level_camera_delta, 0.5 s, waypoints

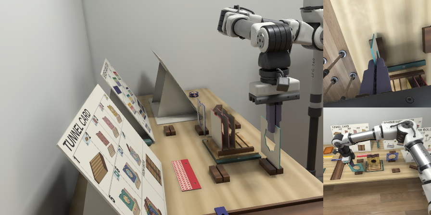R 259 307 755, 0 100 0, -99 0 -13, 2. Base. Camera 1235, -3 29 96, 100 9 0

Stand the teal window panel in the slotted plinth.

R460456590504500501498 B500500500
